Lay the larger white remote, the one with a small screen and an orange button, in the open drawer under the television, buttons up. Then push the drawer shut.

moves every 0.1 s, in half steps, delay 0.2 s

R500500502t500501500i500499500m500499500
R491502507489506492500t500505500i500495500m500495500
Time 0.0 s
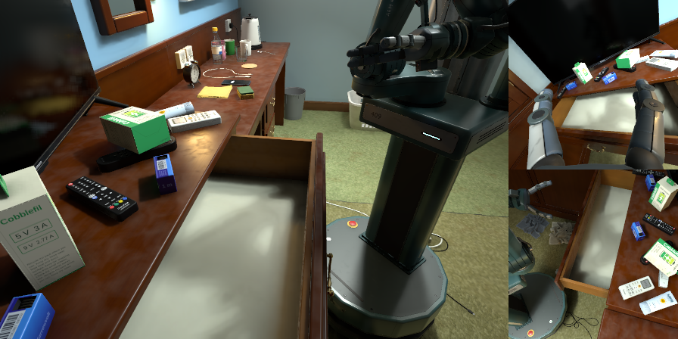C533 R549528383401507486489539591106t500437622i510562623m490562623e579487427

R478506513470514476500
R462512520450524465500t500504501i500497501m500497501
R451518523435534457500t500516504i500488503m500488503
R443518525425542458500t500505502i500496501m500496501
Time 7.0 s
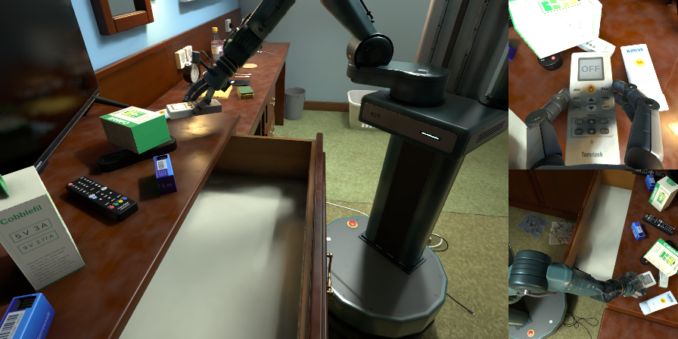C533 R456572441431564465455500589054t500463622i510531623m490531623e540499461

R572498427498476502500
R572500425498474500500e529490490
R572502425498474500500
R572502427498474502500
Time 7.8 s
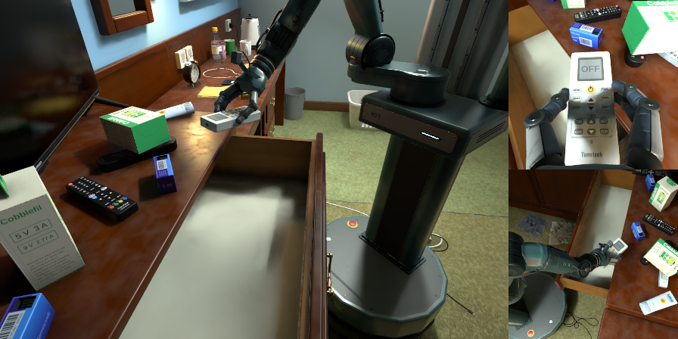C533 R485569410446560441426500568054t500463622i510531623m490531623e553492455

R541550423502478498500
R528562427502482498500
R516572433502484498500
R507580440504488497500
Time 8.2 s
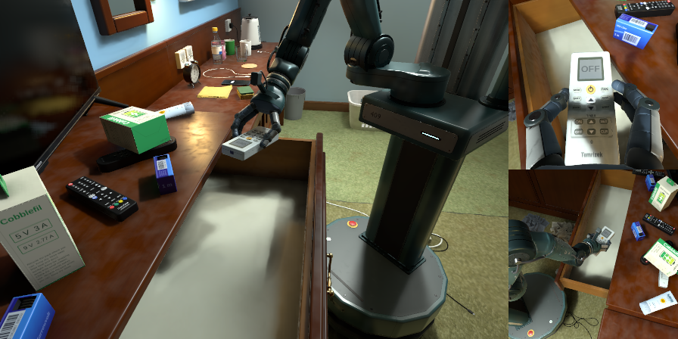C533 R497577392458561433415500553054t500463622i510531623m490531623e549495446

R498584446506490497500
R494584448506492497500e457570444
R493584453506492499500
R494584460504494499500
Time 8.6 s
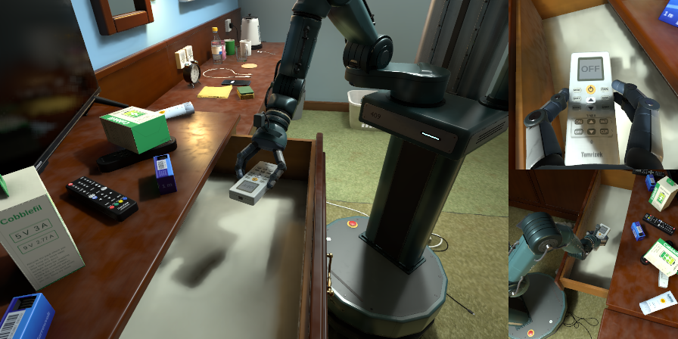C533 R498595378466563431410500545054t500463622i510531623m490531623e537506431

R495582466504494497500
R497578476
R498572486502498500500
R499558494
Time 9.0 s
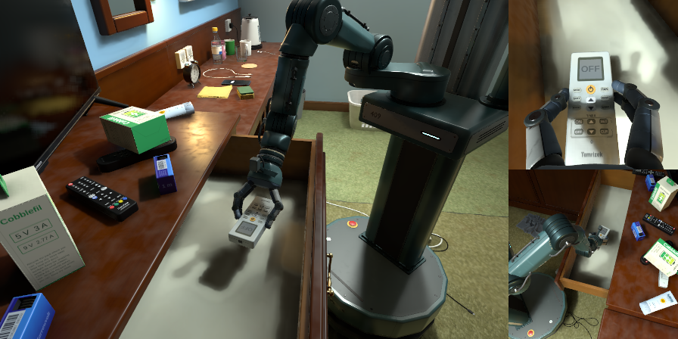C533 R497614369471566431408500539054t500463622i510531623m490531623e530522420

R500542498
R500522502
hold
hold
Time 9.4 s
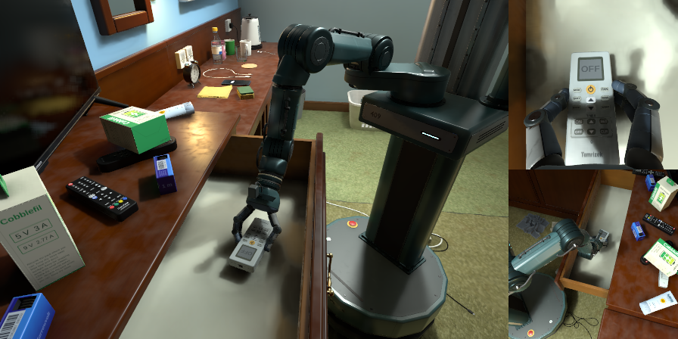C533 R496627366472567431408500538054t500463622i510531623m490531623e526534416

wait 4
R500498502
hold
hold
hold
R502500502
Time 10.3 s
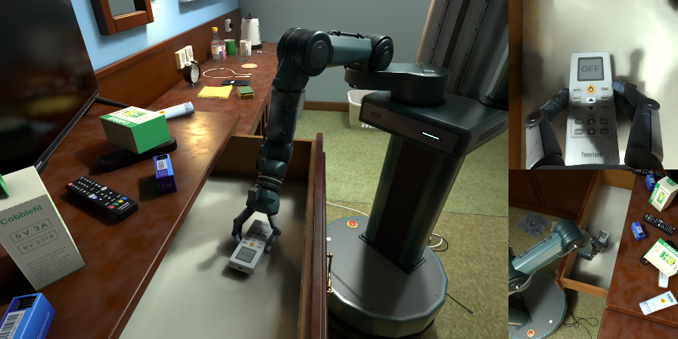C533 R496628367472567431408500539054t500463622i510531623m490531623e526535416

R502504502
R500508500
R500510500
R502510502
R502510502
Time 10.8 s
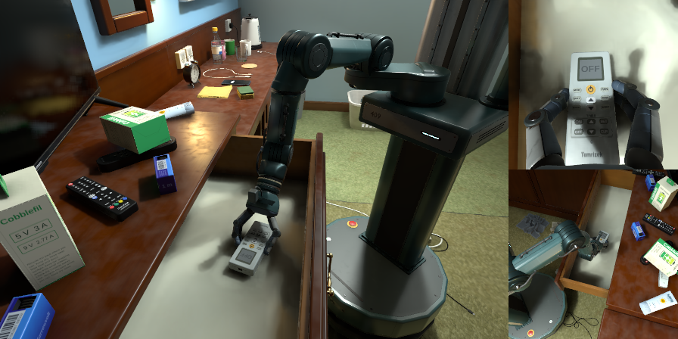C533 R496630367472567431408500539054t500463622i510531623m490531623e526536416

R502512502
R502498502
hold
hold
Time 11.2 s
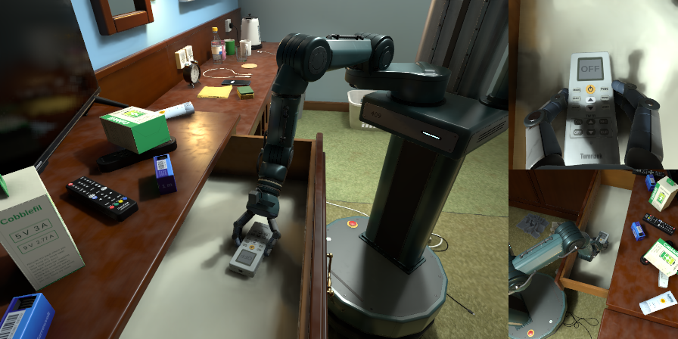C533 R496630367471566431408500539054t500462622i510531623m490531623e525538416

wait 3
Rt500507500i500495500m500494500
R500496502t500501500i500499500m500499500
R500494502t500499500i500501500m500501500
R502488500t500498500i500502500m500502500
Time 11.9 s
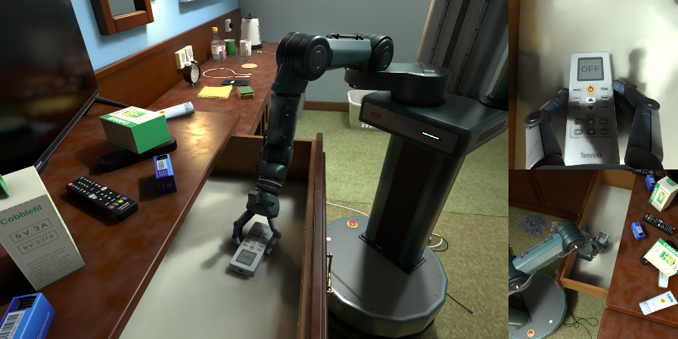C533 R496630367471567431408500539055t500462622i510531623m490531623e525537416

R502470500t500497500i500504500m500504500
R502450502t500493500i500510500m500510500
R504428499496506503500t500486500i500517500m500517500
R507410495494510503500t500479500i500523500m500523500
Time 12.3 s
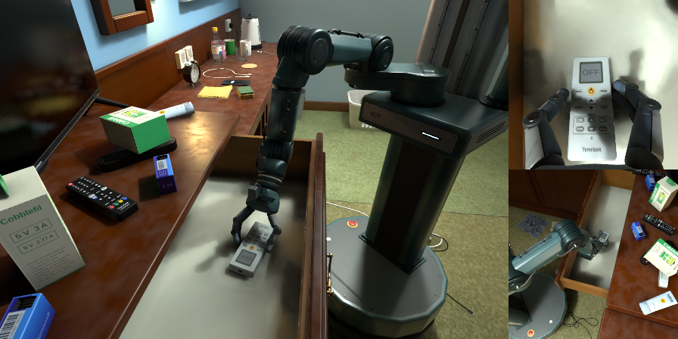C533 R496626367471567431408500539061t500459622i510534623m490534623e526534416

R509398493494514503500t500485501i500520500m500520500
R513394490492518503500i500513499m500513499
R522396487491522505500t500496499i500506499m500506499
R536404485493526505500t500498499
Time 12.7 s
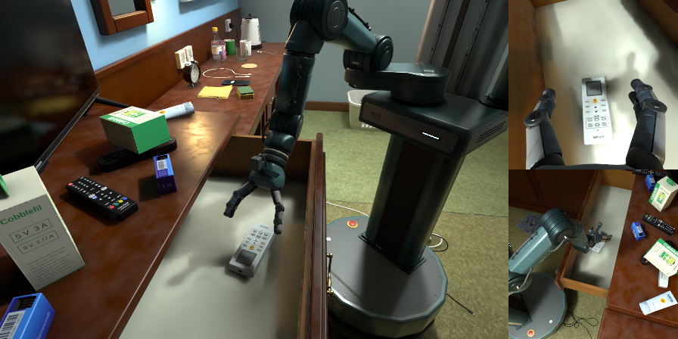C533 R497606365464564432412500547106t500439623i510559624m490559624e532518418

R561426477495530505500
R587452471494534503500i500501500m500501500
R601478469496536503500
R603494471498536502500e588494439
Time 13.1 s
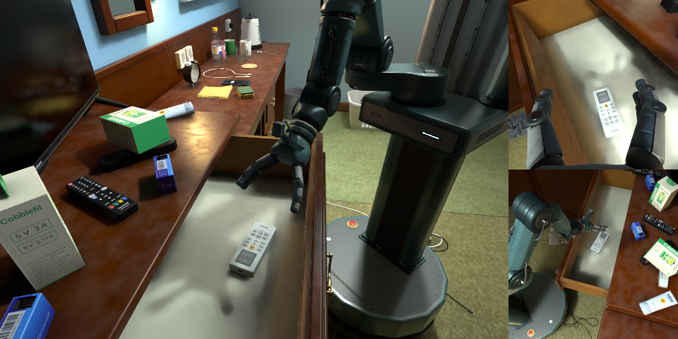C533 R508587361448559438423500564106t500437622i510562623m490562623e548502417

R605498470498536502500e592504440
R607500472498536502500e593508434
R605506472500538502500
R599516473500538502500
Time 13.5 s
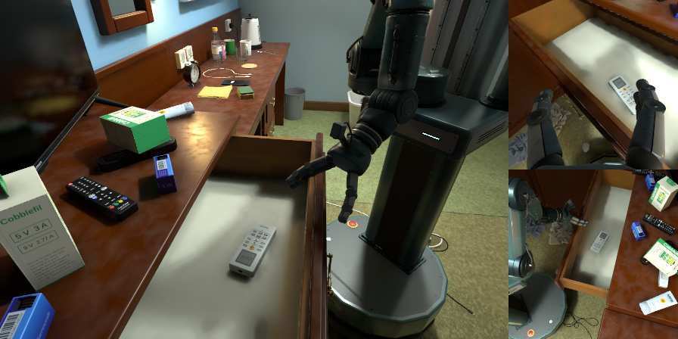C533 R530585354433557452442501582106t500437622i510563623m490563623e567499404

R576542481498536502500
R549566489498534502500
R516580496499528504500
R494582501499520504500
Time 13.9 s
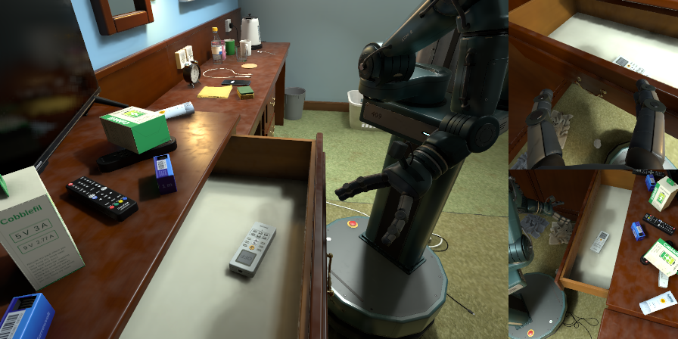C533 R549592349422555471466500594106t500437622i510563623m490563623e586505387

R487568506498512502500
R491548505500508500500
R495524505
R498506502
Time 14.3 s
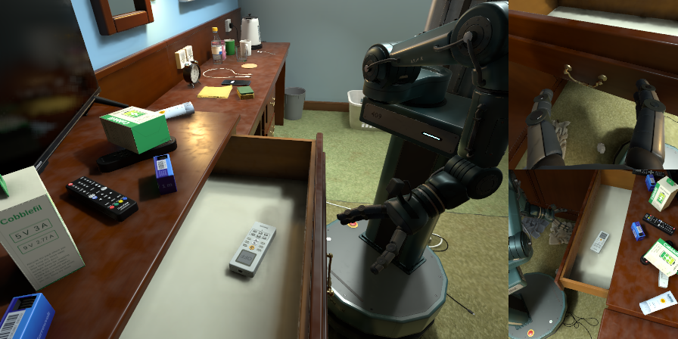C533 R548608349417553482479500598106t500437622i510563623m490563623e591521373

R500500502
hold
R498498502
R486498504
R475498508
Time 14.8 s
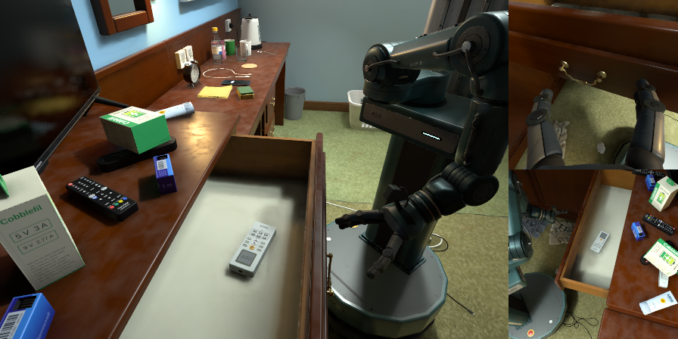C533 R548610349417553483480500598106t500437622i510563623m490563623e591524372

R465498509
R459498510
R443498514
R424498517
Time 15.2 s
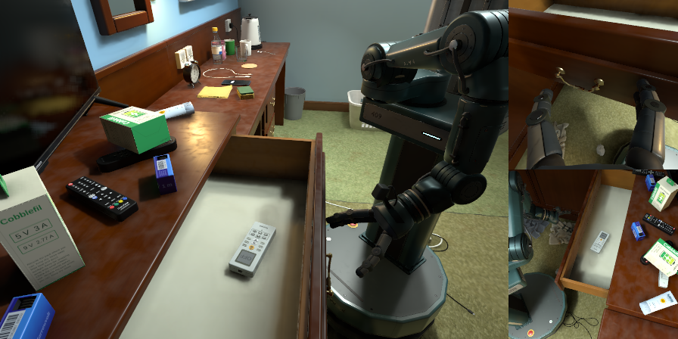C533 R542610350417553483480500598106t500437622i510563623m490563623e587524373

R412498519
R408500520
R408498520
R408498520
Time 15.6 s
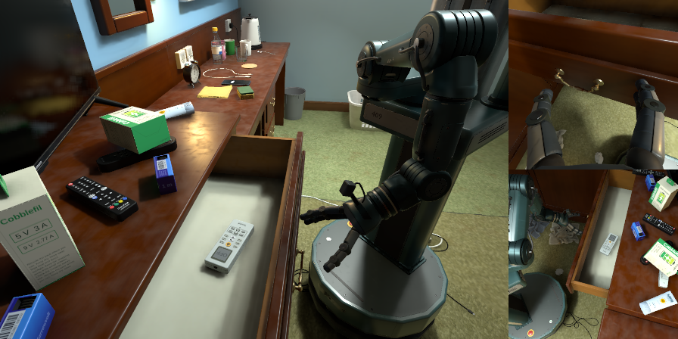C533 R527610353417553484481500598106t500437622i510562623m490563623e576524375

R408498520
R408498520
R410498519i500502500
R412498519
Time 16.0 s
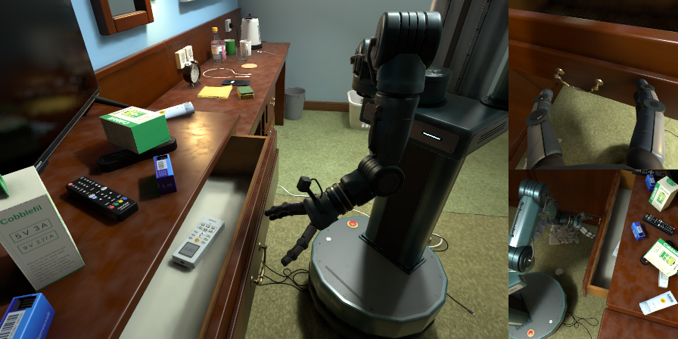C533 R508610356417553484481500598106t500437622i510562623m490563623e561525381

R424498517
R438498517
R455498513i500503498
R467498509
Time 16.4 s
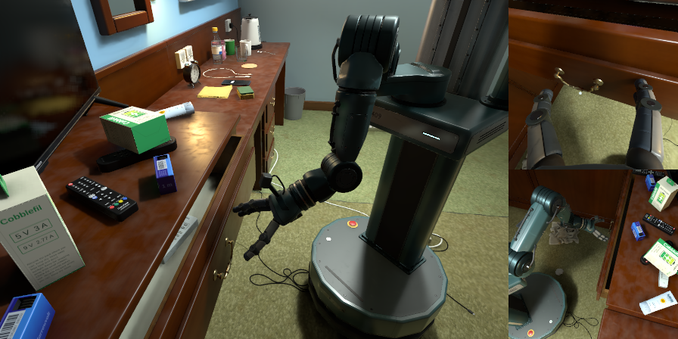C533 R492610359417553484481500598106t500437622i510561624m490563623e549526387

R473498508i500504498
R475498508
R475498508i500505498
R479498507
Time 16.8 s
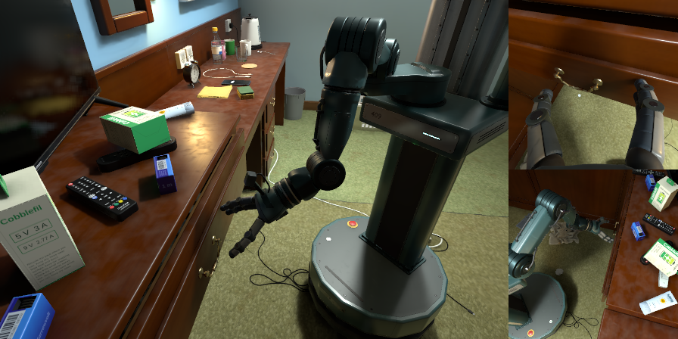C533 R485610360417553484481500598106t500437622i510561624m490563623e544527390

R487498506
hold
hold
R516498500
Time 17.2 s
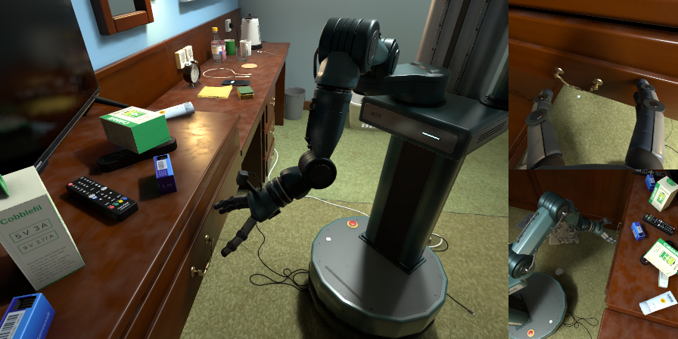C533 R482610361417553484480500598106t500437622i510563623m490563623e542528392

R538496496
R561484491i500499500
R575472487500500498500i500498501
R577458487501500494500i500498501
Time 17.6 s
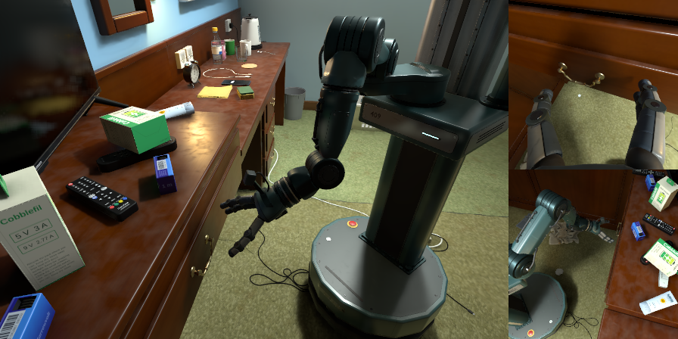C533 R487609361417553483480500598106t500437622i510565622m490563623e544527390

R569450490501500494500
R553456492501500496500
R534468495501500496500
R516484500
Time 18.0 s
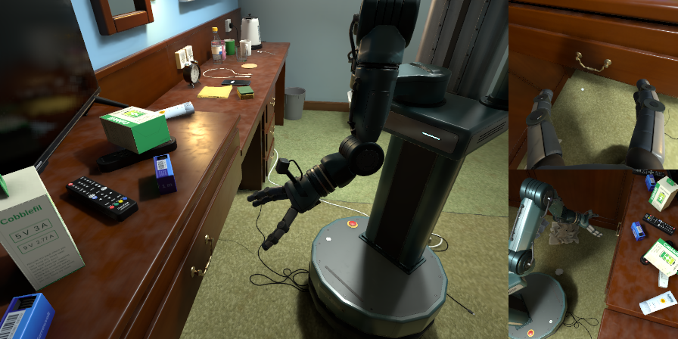C533 R503600357419556483480500598106t500437622i510563623m490563623e555517388

hold
hold
R500498502
hold
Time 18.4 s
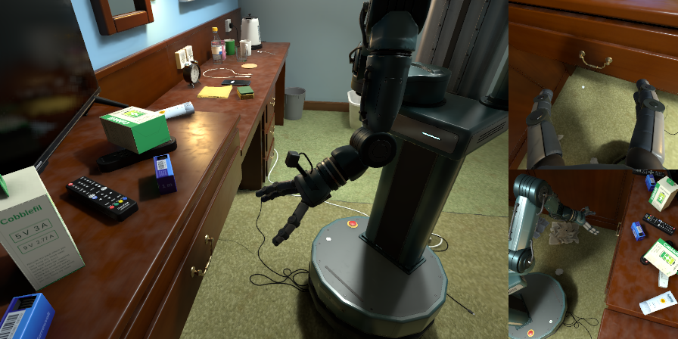C533 R506598357420557484480500598106t500437622i510563623m490563623e558512389

hold
hold
hold
hold
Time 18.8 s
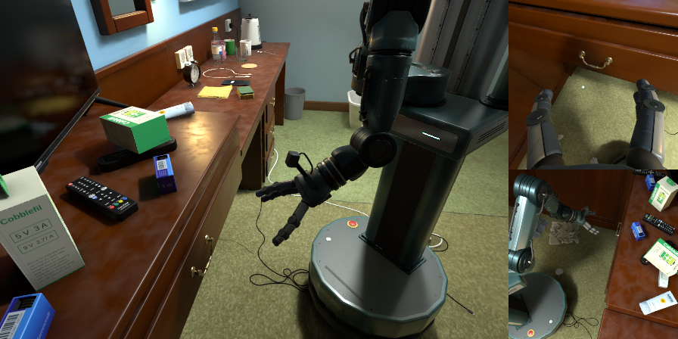C533 R506597357420557484480500598106t500437622i510563623m490563623e558512389

hold
hold
hold
hold
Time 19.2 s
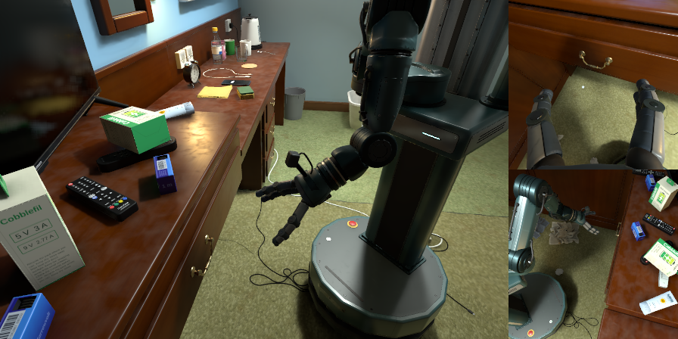C533 R506597357420557484480500598106t500437622i510563623m490563623e558512389

done
